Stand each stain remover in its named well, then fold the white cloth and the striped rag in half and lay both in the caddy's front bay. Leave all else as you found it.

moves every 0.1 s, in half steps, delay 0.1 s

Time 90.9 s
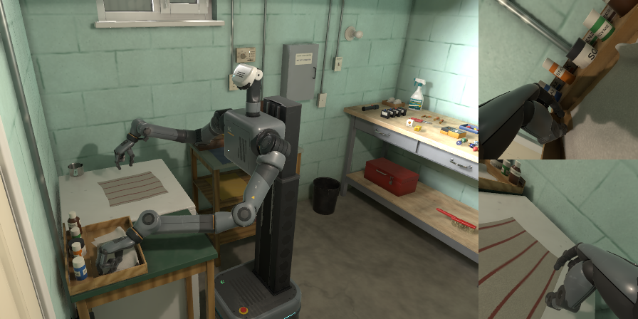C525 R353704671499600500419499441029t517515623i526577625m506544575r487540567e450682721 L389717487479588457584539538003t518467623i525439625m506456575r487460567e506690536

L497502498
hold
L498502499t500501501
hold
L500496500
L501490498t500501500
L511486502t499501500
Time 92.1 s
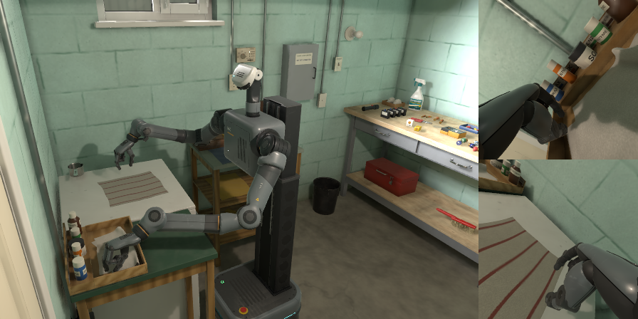C525 R353704671499600500419499441029t517515623i526577625m506544575r487540567e450682721 L395715490478587456583540538004t517468624i525439625m506456575r487460567e513693536

L506514501
hold
hold
L500502500
L500504500t500501500
L500506500
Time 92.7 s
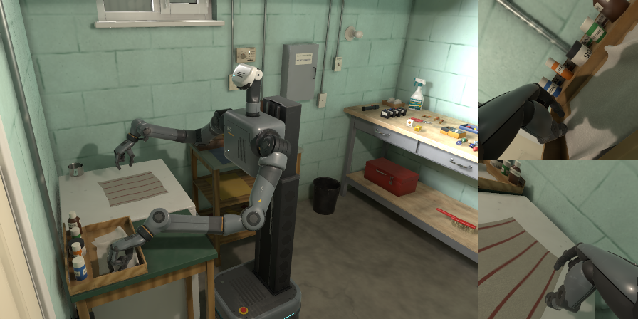C525 R353704670499600500419499441029t517515623i526577625m506544575r487540567e450682721 L398717491478587456583540538003t517467624i525439625m506456575r487460567e515694537

hold
Lt500502500
L497506498t500503500
L490506497
L484506495
L479506492t501502501
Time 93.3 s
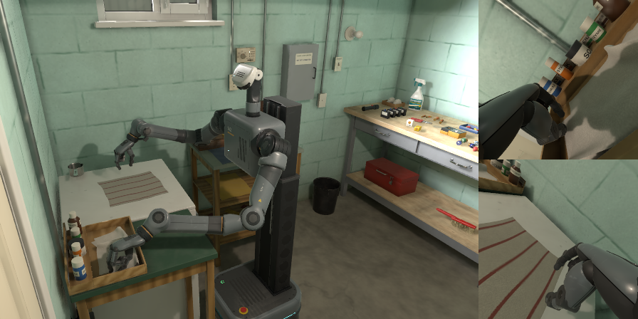C525 R353703671499600500419499441029t517515623i526577625m506544575r487540567e450682721 L397717491479587456583540538004t516468623i525439625m506456575r487460567e515694537

L477508491
L475508492t502500501
L475508492t503499500
L474508489t504498500
L476508490t504497500
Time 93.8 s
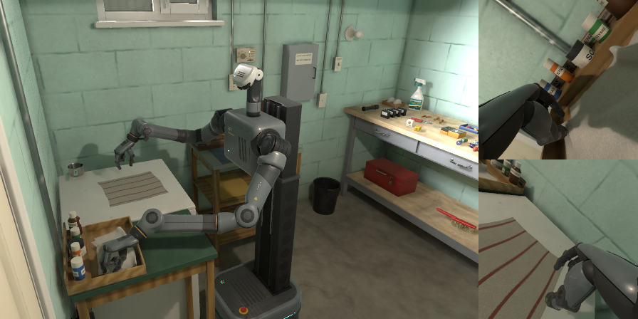C525 R354703671499600500419499441029t517515623i526577625m506544575r487540567e450682721 L391717489479587456584539538007t514471624i525439625m506456575r487460567e509691537

L479508492t504497500
L483506494t504497500
L487506494
L492506498
hold
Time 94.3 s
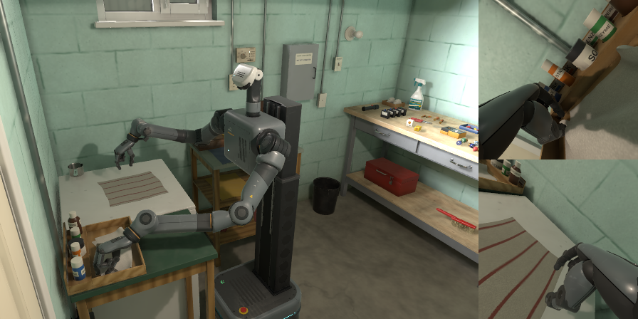C525 R353704671499600500419499441029t517515623i526577625m506544575r487540567e450682721 L387717487479588456584539538004t517468624i525439625m506456575r487460567e504689537

hold
L502486497
L507470500
L514448511t500500499
L521436527t498500500
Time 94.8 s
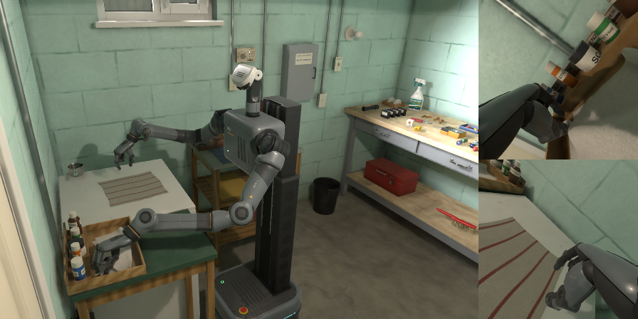C525 R353704670499600500419499441029t517515623i526577625m506544575r487540567e450682721 L387714487479588457584539538004t519467624i525439625m506456575r487460567e505689537

L522434548503500499500t498501500
L521444566504502498500t498503500i500498500
L516464582507502497500t499509500i501492500
L512482596509504496500t499513500i501487500
L512488603511504497500t500514500i501486500
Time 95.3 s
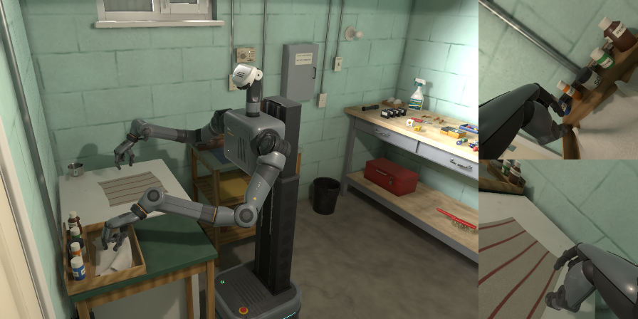C525 R353704670499600500419499441029t517515623i526577625m506544575r487540567e450682721 L393699501479589459584538538008t517471624i525437625m506456575r487460567e509692537

L512492603511502497500e501516526
L511492602511502497500
L509494601512504496500
L506496602512504496500
L502494604512502496500e482502522
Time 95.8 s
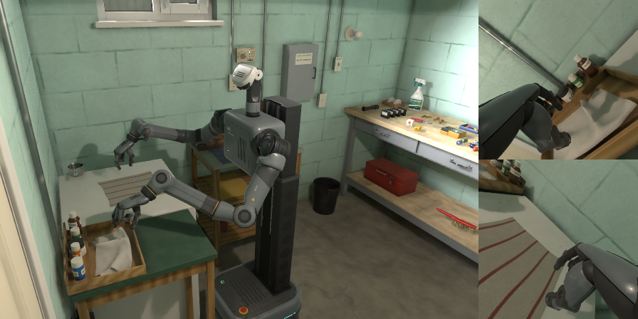C525 R353704670499600500419499441029t517515623i526577625m506544575r487540567e450681721 L396697530480593469586532539028t517484624i526423625m506456575r487460567e508696546

L499496602510502495500e476490504
L493500601510502495500e471482499
L487504602510502495500e463476499
L484506600510500495500e455468496
L479508600511500493500e448458494
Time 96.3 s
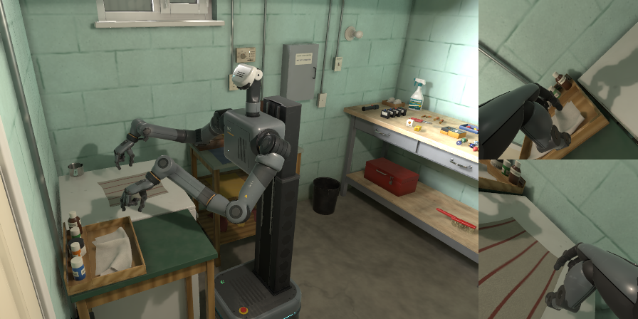C525 R353704670499600500419499441029t517515623i526577625m506544575r487540567e450681721 L395696558483596479588524540029t517484624i526423625m506456575r487460567e501694548

L478510599510500492500e443452498
L476510598509500494500e441448504
L475508599510500495500e439444512
L475508599511500493500e445452530
L476510598510500492500e454470554
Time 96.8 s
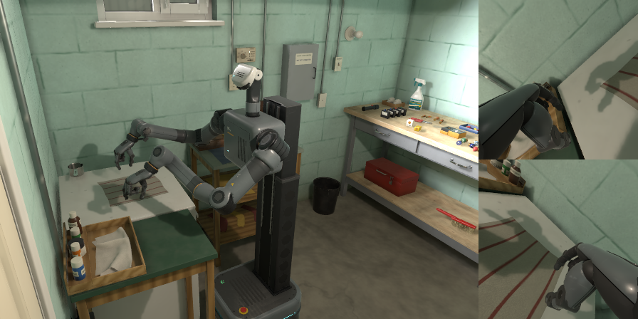C525 R353704670499600500419499441029t517515623i526577625m506544575r487540567e450682721 L389699586490599487589515543029t517484624i526423625m506456575r487460567e485680549

L477510600509500494500e460480570
L477508600510500495500e462472566
L478508599510502495500e460452555
L479508593510500495500e460440551
L482506573508500495500e469446544
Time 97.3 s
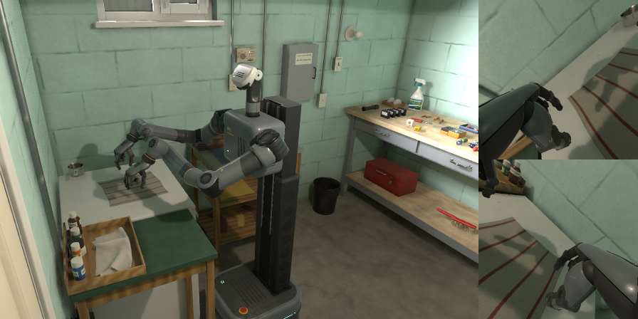C525 R353704671499600500419499441029t517515623i526577625m506544575r487540567e450682721 L383702614497600496590505543029t517484624i526423625m506456575r487460567e473670565

L488504551507500497500e479460532
L493500526
L499498506
hold
hold
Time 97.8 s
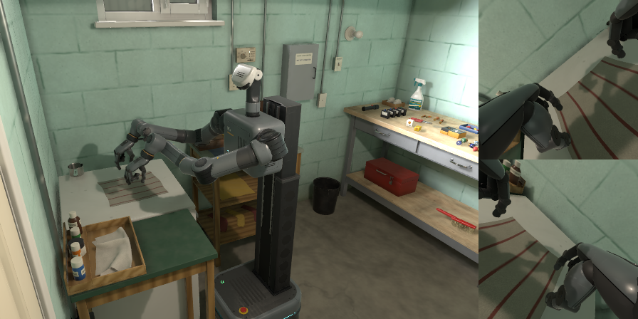C525 R353704671499600500419499441029t517515623i526577625m506544575r487540567e450682721 L380703626500600500590500544029t517484624i526423625m506456575r487460567e468661573

R502522501t500498500i500502500 L501520498t500502500i500498500e499498495
R502544501498502499500 L503544499500502500500e499496490
R503562499 L503560495e498494487
R504568498 L504564493500502500500e495490490
R503560499 L503554495e497490493
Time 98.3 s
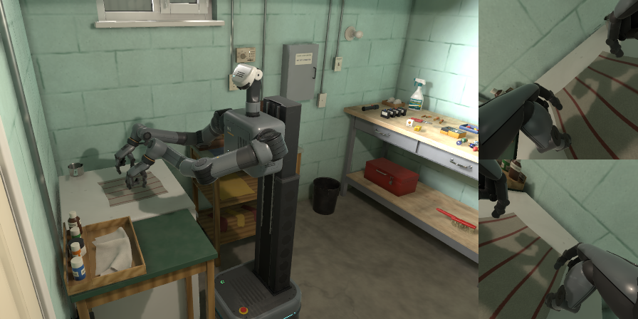C525 R354712671500600499419499442031t517514623i526579625m506544575r487540567e452684720 L381711626500600500590501543031t517486624i526421625m506456575r487460567e468661571

R500540500 L501536498e496490500
R502520501 L500518500e497492501
hold
L500500500
hold
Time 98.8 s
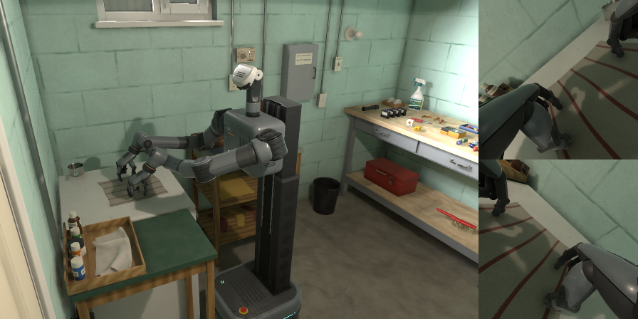C525 R354721670499600499419499442031t517514623i526579625m506544575r487540567e454687719 L381720625500600500591500542031t517486624i526421625m506456575r487460567e468659571

Rt500499501
R500504500 L500502500
L500506500
R500506500 L500508500
L500508500
R500508500
Lt500501500
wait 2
R500508500501500498500t501504500i500495500 L500510500t500495500i499505499
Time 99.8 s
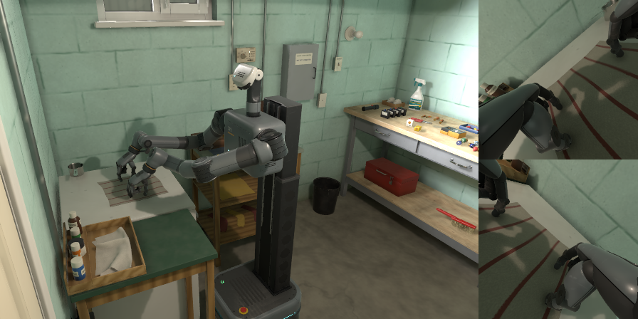C525 R354721670499600500419499442031t516514624i526579625m506544575r487540567e454687719 L381721625499600500591500542031t517486623i526421625m506456575r487460567e468659571

R500508500502500497500 Le497494501
Rt501504500i500495500
Rt500505500i499494500 Lt501496500i500504500
Lt501496500
Rt500505500i499494500 Li500503500
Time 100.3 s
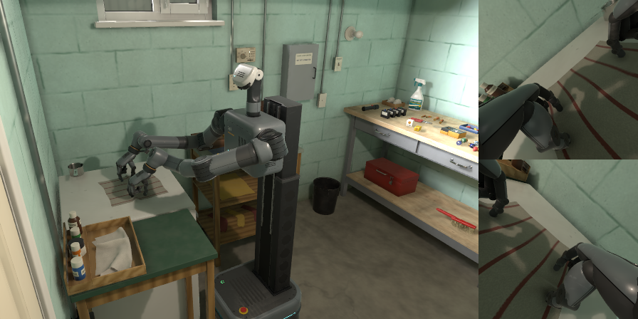C525 R354721670500600500419501442025t517517624i526574625m506544575r487540567e453686719 L382721626500600500591500542027t516484623i526426624m506456575r487460567e467658571

Rt500505500i499494500 L497510498t501495500i500504500
Rt500505500i499494500
Rt500506500i499493500 Li500503500
Rt500506500i499493500 Lt501495500i500503500
Rt500506499i499493499 Lt500495500i499503500
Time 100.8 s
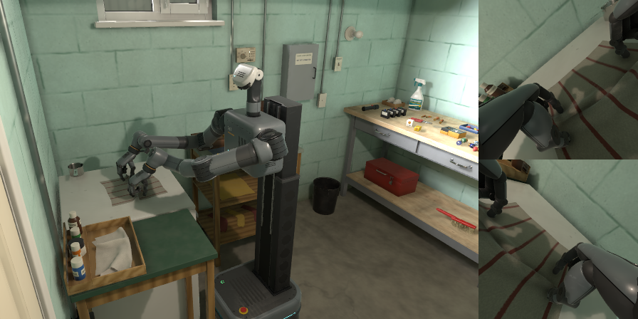C525 R354721670500600500419501442015t516523624i525566625m506544575r487540567e453686719 L382721626500600500591500542022t516482623i526431624m506456575r487460567e467658571

Rt500506499i499493499 Li499503500
Rt500506500i499493500 Lt500495500i499504500
Lt501495500
Rt500504500i499494500 Lt501494500i500504500
Rt500506500i499493499 Li500504500
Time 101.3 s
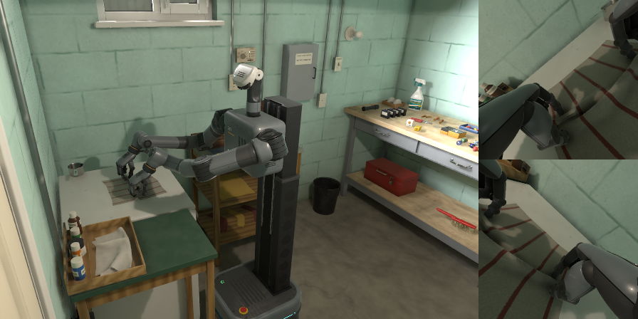C525 R354721670500600500419500442002t516531624i524556626m506544575r487540567e453686719 L382721626500600501591500542017t516479624i525435625m506456575r487460567e467658571

Rt500506500i499493499 Lt500494500
Rt500506500i499494498 Lt500494500i499504500
Rt501507500 Lt500494500i499504500
Rt501503499i500499500 Lt500494500i499504500
Rt501508497i499494498m500500499r500500499 Lt501493500i500505500
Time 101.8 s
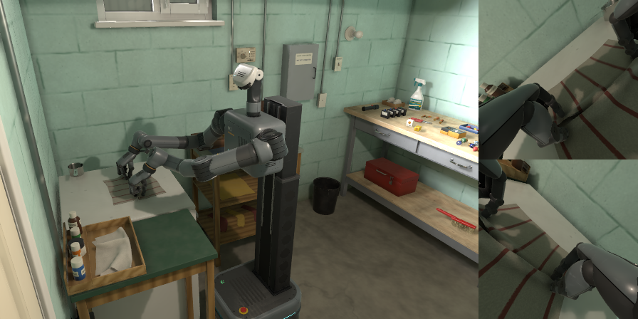C525 R354721670501600500418501442000t516536624i524550625m506544575r487540567e453686719 L382720626500600500591500542010t516475624i525440625m506456575r487460567e467658571

Rt501512496i499489496m500500497r500500497 Lt501493499i500505500
Rt502513496i499488495 Lt501492499i500505500
Rm500500497r500500497 Lt500493500i499505500
Rm500500497r500500497 Lt500495500i499505499
Rm500500497r500500497 Lt500495500i499506499
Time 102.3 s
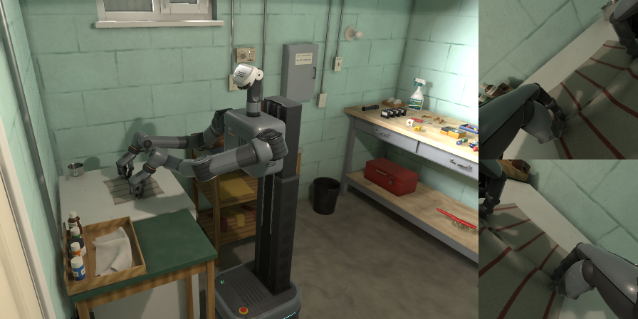C525 R354721670501600501418501442000t516537624i524550625m506544572r487540564e453686719 L381720625499600500591500542000t517466624i524447625m506456575r487460567e467658571

Rt502512496m500500497r500500497 Lt500493499
Rm500500497r500500497
Rm500500497 Lt501493498i500505498r500500499
Rm500500497r500501498 Lt501489497i499509497m500500497r500500497
Rm500500497r500501498 Lt502486496i499511496
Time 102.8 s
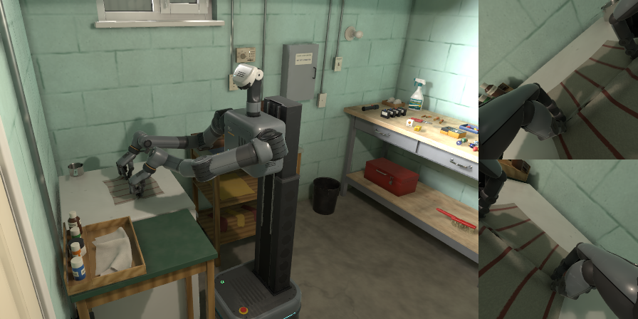C525 R354721670501600501418501442000t516538624i524550625m506544567r487540559e453686719 L381720626499600500591500542000t516465624i524450625m506456575r487460567e467658571

Lm500500497r500500497
Rm500501498r500501499 Lm500500497r500500497
Li499511496m500500497r500500497
Rr500501499 Lt502486496m500500497r500500497
Rt502513496i499488495 Lt502485495i499511495m500500497r500500497
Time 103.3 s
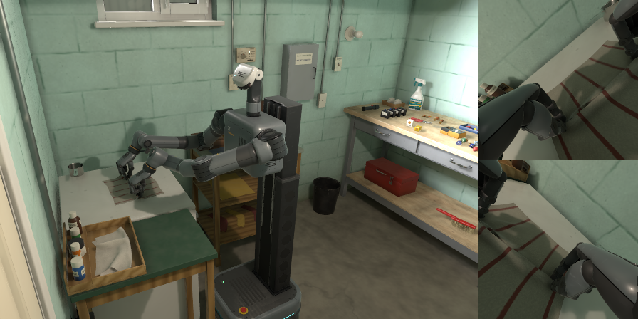C525 R354721670501600501418501442000t516538624i524550625m506545564r487542557e453686719 L381720626499600500591500542000t516464624i524451624m506456570r487460563e467658571

R497506501 L498508496i499512495m500500497e498494499
R498496499 L498500496m500500497r500499497e492480498
R498474499 L497476498t502486496m500500497e488458493
R499454497 L497452501e487444490
R502444497 L501442503m500499498r500499499e488440493
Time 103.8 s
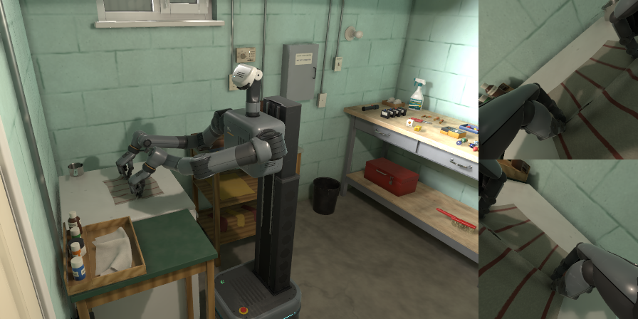C525 R354719670501600501419501442000t516538624i524550625m506545563r486543556e453686719 L381719625500600500590500543000t515463624i524451624m506456565r487459558e466653570

R503452499 L503450502e491448495
R503474499 L502474501r500499499e493472500
L498494499
hold
hold
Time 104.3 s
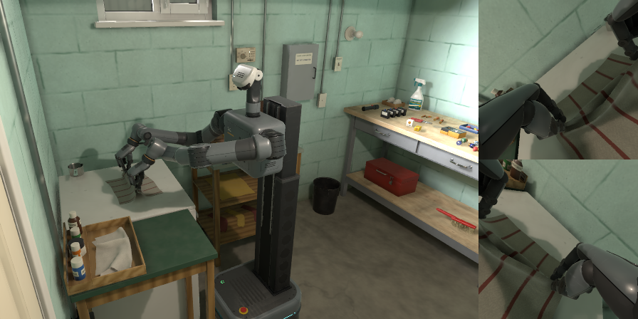C525 R354710670501600500419501442000t516538624i524550625m506545563r486543556e451684720 L381709626500600500591500543000t514462624i524451624m506455563r486458557e464643568

hold
L502500501
hold
hold
hold
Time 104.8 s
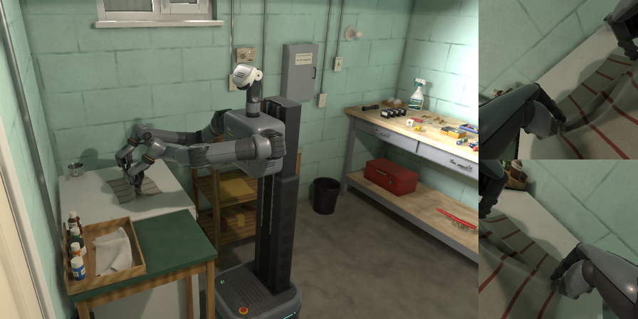C525 R354710670501600501419501442000t516538624i524550625m506545563r486543556e451684720 L381709626500600500591500542000t514462624i524451624m506455563r486458556e464643569

R501480494 L501480494
R502458489 L502458489
R502444485 L504444486
R503440483 L503438483
R503438479 L502436480
R504436474 L504436474e503462472
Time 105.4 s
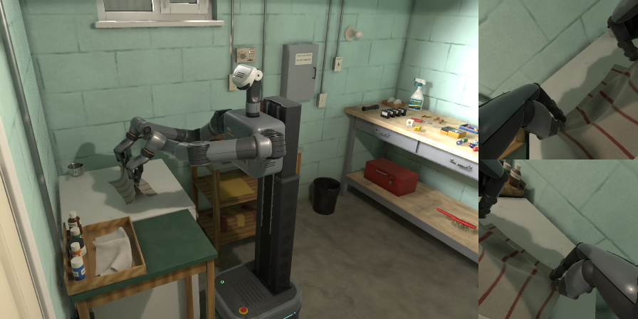C525 R355699667501600501418501442000t516538624i524550625m506545563r486543556e447681720 L381698623500600500591500542000t514462624i524451624m506455563r486458556e464638564

R505440461 L503438460
R505444445499502502500 L502444443499502502500
R508456425498504503500 L502456424498504503500
R509466412497504505500 L502468408498504503500
R508474405495506504500 L502474401500504504500e533486426
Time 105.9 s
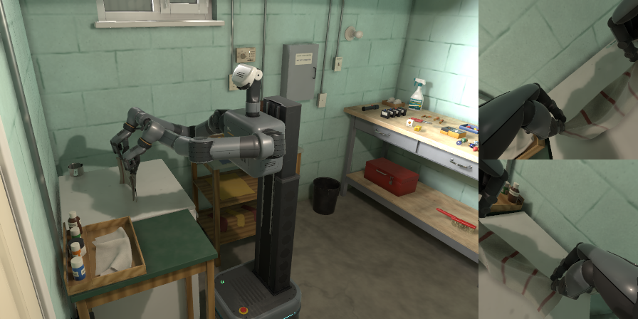C525 R356684654500600500418500443000t516538624i524550625m506545563r486543556e439676717 L382683610498600499591502541000t514462624i524451624m506455563r486458556e467630552

R509478403495506504500 L501478398500504504500e540484426
R511480401497504505500 L501480398498506503500
R511480401497504505500 L503480399498506503500
R511480401494506506500 L503482399497504505500
R512482402496504507500 L505486398497504505500
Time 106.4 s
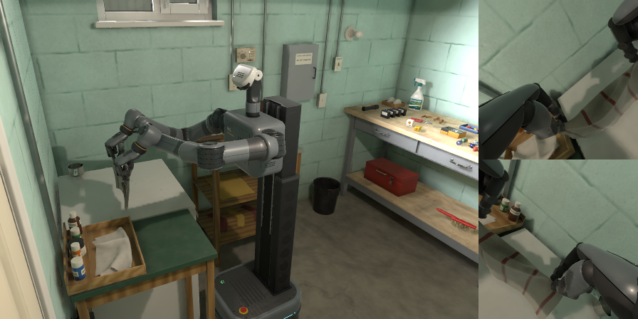C525 R358678630496600498415495447000t516538624i524550625m506545563r486543556e429675704 L382677585494600498593506537000t514462624i524451624m506455563r486458556e478628532

R516486400497502505500 L508486397497502505500e549492450
R516490400497502505500 L513488398497502505500e552494452
R517492398496502507500 L513490398499502506500e556498454
R519494399496502507500 L515496397499502506500e555502459
R522496399494502506500 L518496396499500506500e558498462
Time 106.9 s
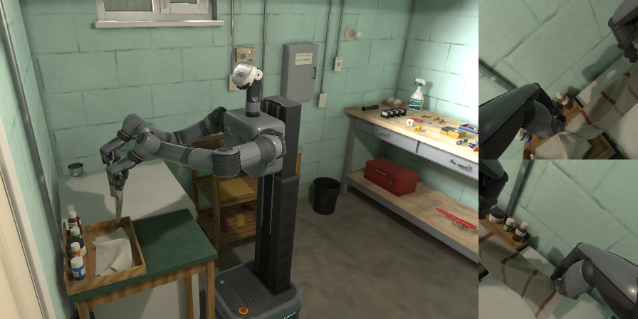C525 R361674600490599494414488451000t515538624i524550625m506545563r486543556e421674686 L384673554488599496593512534000t514462624i524452624m506455563r486458556e492627518

R522500399494500506500 L522498399499500506500
R522500401496500507500 L522500401497500505500
R523500400496500507500 L523500400496500507500
R523500400496500507500 L522500399498500508500
R520500400496500507500 L522502399499500506500e545500483
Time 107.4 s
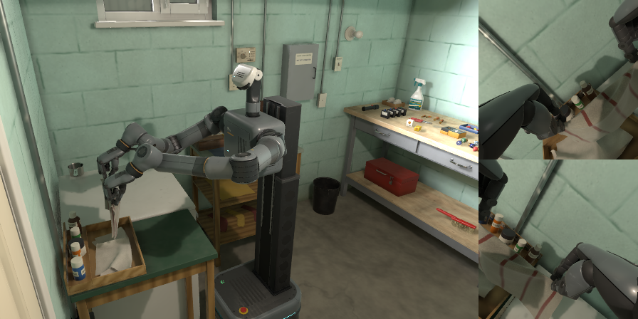C525 R366674575485598491414482452000t515538624i524550625m506545563r486543556e418672666 L389673529483598494593518533000t514462624i524452624m506455563r486458556e508628509

R512502402496500507500 L514502403498500508500e535496488
R503504410495500509500 L501504409497500510500
R483508427493500512500 L482508426496500511500
R464510443491500511500 L467510443494498513500
R458512461492500509500 L461510460496500511500
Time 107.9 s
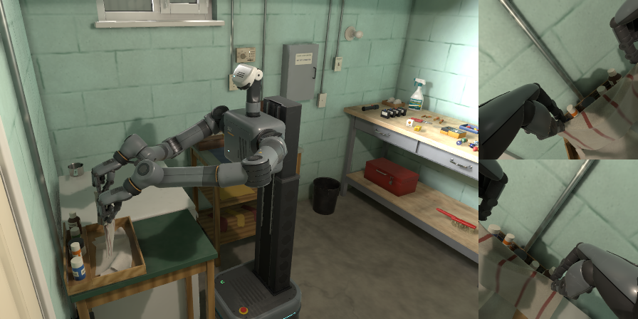C525 R368675547476596487416473453000t515538624i524550625m506545563r486543556e420667647 L390674501474596491591527532000t514462624i524452624m506455563r486458556e515629506

R464510474494498510500 L465508472497500510500
R479504488 L480502486
hold
L502498501499500502500
hold
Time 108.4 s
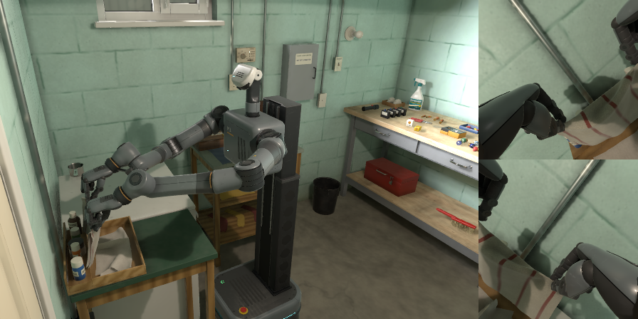C525 R361676540471594484418466453000t515538624i524550625m506545563r486543556e421665642 L383676494468594489589533532000t514462624i524452624m506455563r486458556e511633508

hold
hold
hold
hold
hold
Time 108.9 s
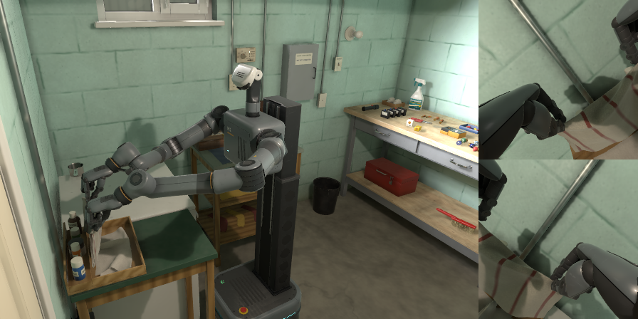C525 R361677540470594483418466453000t515538624i524550625m506545563r486543556e421666642 L383676494468594489589534532000t514462624i524452624m506455563r486458556e511633508

hold
hold
hold
hold
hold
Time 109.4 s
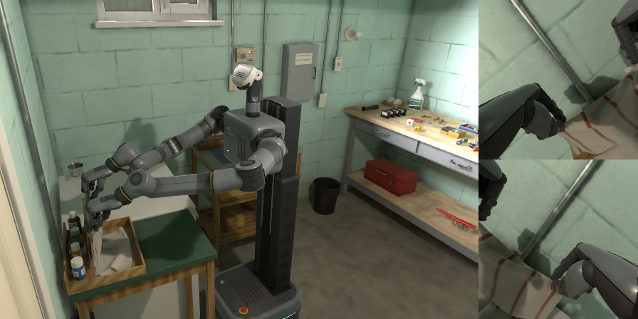C525 R361676540471594483418466453000t515538624i524550625m506545563r486543556e421666642 L383676494468594489589534532000t514462624i524452624m506455563r486458556e511633508

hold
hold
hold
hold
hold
